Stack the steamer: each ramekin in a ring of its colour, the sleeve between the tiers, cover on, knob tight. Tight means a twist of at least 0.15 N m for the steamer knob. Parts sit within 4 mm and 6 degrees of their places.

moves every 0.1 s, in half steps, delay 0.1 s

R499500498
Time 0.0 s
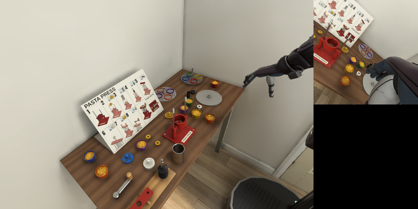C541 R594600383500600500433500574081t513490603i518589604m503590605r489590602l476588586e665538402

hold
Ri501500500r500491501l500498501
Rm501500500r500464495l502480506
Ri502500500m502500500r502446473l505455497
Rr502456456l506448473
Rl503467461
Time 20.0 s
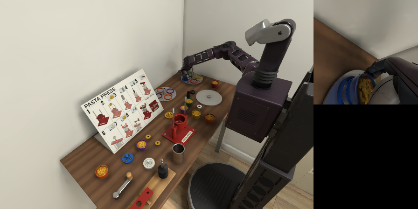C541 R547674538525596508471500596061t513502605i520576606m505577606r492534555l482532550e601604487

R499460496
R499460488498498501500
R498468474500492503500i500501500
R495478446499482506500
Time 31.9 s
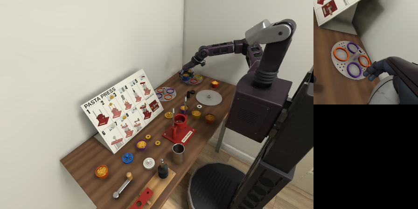C541 R543655501500600500400500506067t512499604i520579606m505579605r492534555l482533550e630600486

hold
hold
B495503496
R499500498 B484509485
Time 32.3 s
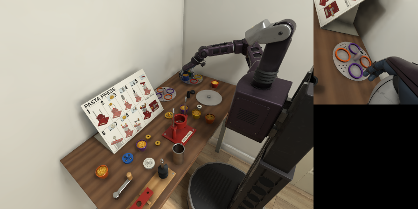C541 R543655501500600500400500506067t512499604i520579606m505579605r492534555l482533550e630600485

B473517474
B468520470
B473517474
B485509486
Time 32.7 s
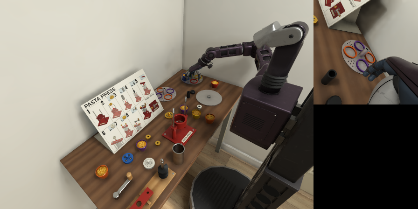C541 R559654490500600500401500514067t512499604i520579606m505579605r492534555l482533550e644600469

hold
hold
hold
hold
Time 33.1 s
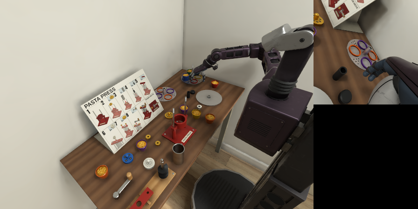C541 R559655491500600499401500514067t512499604i520579606m505579605r492534555l482533550e644600468

hold
hold
hold
R494502479500494500500
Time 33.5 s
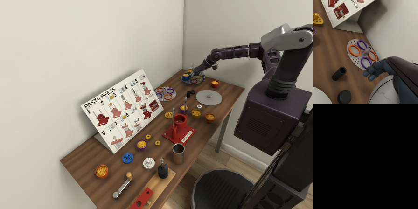C541 R559655490500600500401500514067t512499604i520579606m505579605r492534555l482533550e644600468

R488504457500486500500
R481506429500478500500
R478510411500472500500
R479512403500470500500
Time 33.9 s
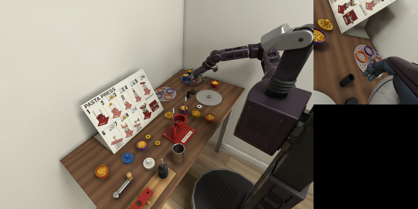C541 R556656477500600500400500499067t512499604i520579606m505579605r492534555l482533550e643601468

R480514397500470500500e484496505
R482516396500470500500e475496506
R483516398500470500500e470498507
R484514399498470501500e465498506
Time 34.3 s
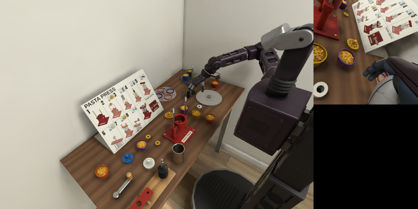C541 R553659457500600501402501479067t512499604i520579606m505579605r492534555l482533550e638600469

R483514400498470501500e459500508
R484514409500474500500
R485514421500478500500
R490514447497486500500
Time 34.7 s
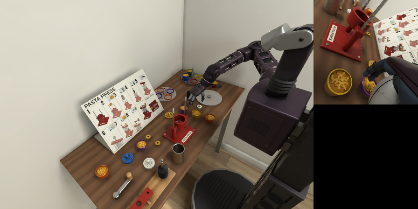C541 R549663437500600501409500459067t512499604i520579606m505579605r492534555l482533550e628600471

R492514473498494501500
R496510488500498500500
hold
hold
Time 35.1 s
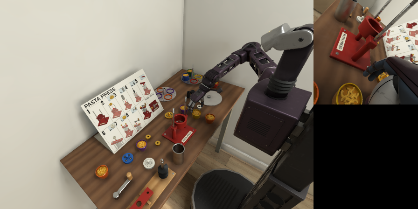C541 R548665432500600500411500455067t512499604i520579606m505579605r492534555l482533550e625601471

hold
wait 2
R498500501
hold
hold
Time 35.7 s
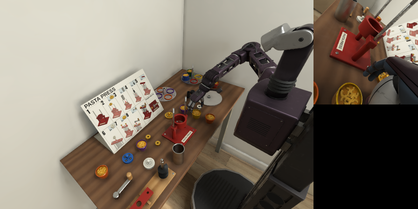C541 R548665432500600500411500455067t512499604i520579606m505579605r492534555l482533550e625601471

R499500498
hold
R500504497
R503522498
R505542496t500506500i499495500m500494500
R503552498t500512500i499489500m500488500
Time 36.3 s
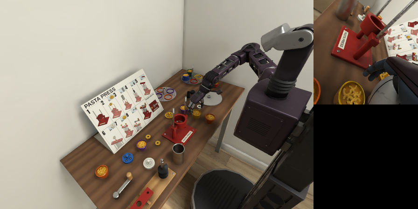C541 R549670432500600500411500455065t512500604i520578606m505578606r492534555l482533550e625604472

R500548497t500512500i500489500m500488500
R500528497t500512500i500489500m500488500
R500510497t500501500i500501500m500499500
Rt501508500i499498500m500498499r500500499l501500499
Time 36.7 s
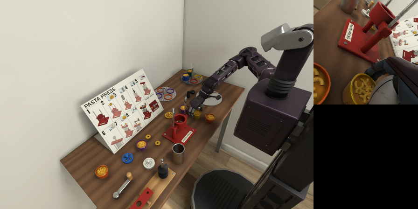C541 R549677432500600500411500455047t512509605i520568606m505567606r492534555l482533550e624608472

Rt501515498i499495499m500495498r500500497l501500498
Rt502518498i499493499m500493498
Rt501519497i500490499m500490498l501500498
R499496498i500489499m500489498r500500498l501500498
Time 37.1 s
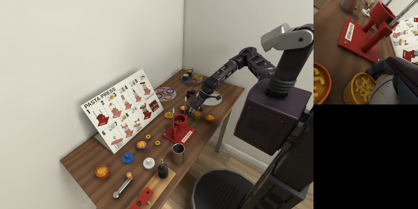C541 R549677432500600500411500455045t513511605i520569605m505568605r492533553l482533548e624608472

R499480496500504500500r500500498
R500464493500510500500r500500498l500500498e507480500
R501462492500520500500
R501468494500528500500r500500498l500500498
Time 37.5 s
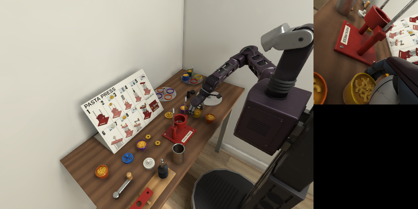C541 R549671431500600500407500462044t513511605i520568605m505567605r492533551l482533545e625606472

R505470516500534500500
R512470543500538500500
R518470564500538500500r500501499l500501499
R519472578500538500500
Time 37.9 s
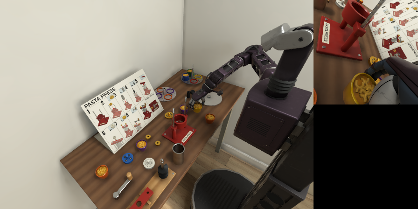C541 R551665440500600500401500489044t513511605i520568605m505567605r492533549l482533544e633605471

R521472587500538500500
R521470594502540499500
R521470597502538499500r500501499l500501499
R523470600500538500500e533488488
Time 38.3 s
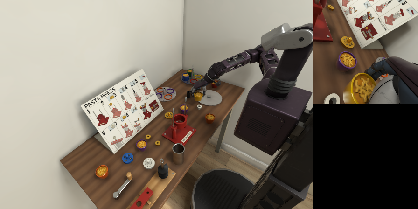C541 R556658463500600499402500522044t513511605i520568605m505567605r492535548l482534543e644603468

R524472602502538499500
R524474605503540500500
R523480603503540500500r499501499
R525484604502538499500
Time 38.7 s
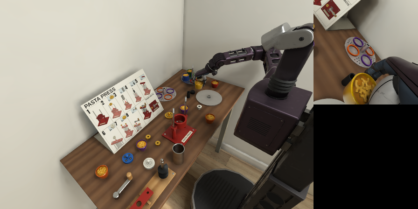C541 R561653484500600500412500547044t513511605i520568605m505567605r492535547l482535543e649602466

R523490600500538500500
R522496599500540500500
R521504602502540499500e482498506
R520514600502538499500e472496509
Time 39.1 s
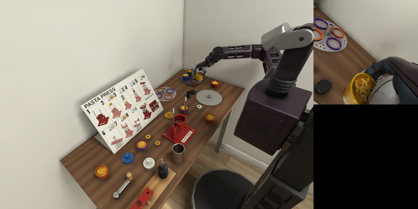C541 R567653506500600499429501571044t513511605i520568605m505567605r491536547l482535543e646602467

R521526597503538500500
R521538594503540500500
R519548588502540499500
R515552584502538499500
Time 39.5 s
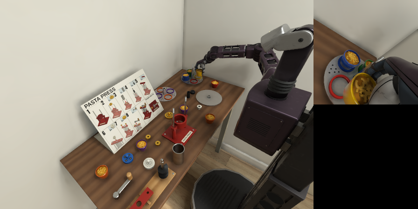C541 R572662530500600499456501590044t513511605i520568605m505567605r491536547l482535543e637604470

R511548572502538499500
R508542557502540499500
R501528534504538499500
R496514515504536499500
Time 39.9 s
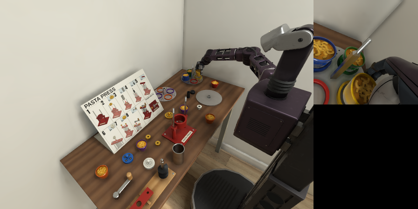C541 R573669541500600499481501598044t513511605i520568605m505567605r491536547l482535543e625609472

R496510501502528499500
R495508496500520500500
R498504497502510499500e486496501
Rt502519497i498490499
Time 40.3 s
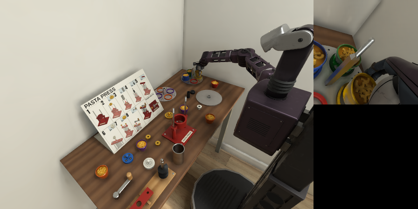C541 R573671542500600500497500600044t513511605i520568605m505567605r491536547l482535543e621609472

hold
hold
hold
hold
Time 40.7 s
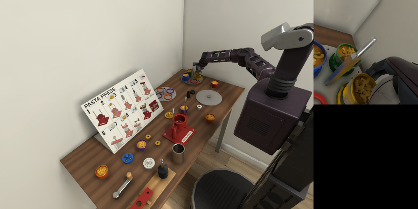C541 R573671542500600500497500600044t513511605i519568605m505567605r491536547l482535543e620609472

R499496496
R498496494
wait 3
R502498496
R506498495
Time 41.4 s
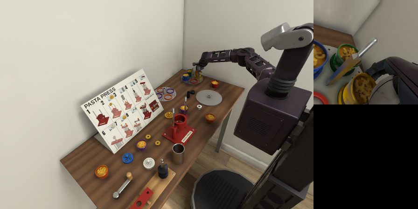C541 R573671541500600500497500600044t513511605i519568605m505567605r491536547l482535543e621609472

R506502495t500519497i500490499m500491498
R505506496
R500508497
R500508497
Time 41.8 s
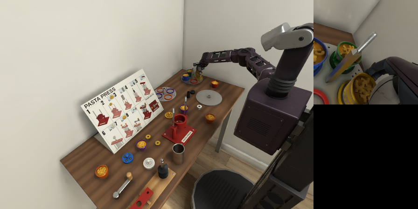C541 R574673541500600500497500600044t513511605i520568605m505567605r491536547l482535543e622610472

R500508497
hold
R500496497
hold
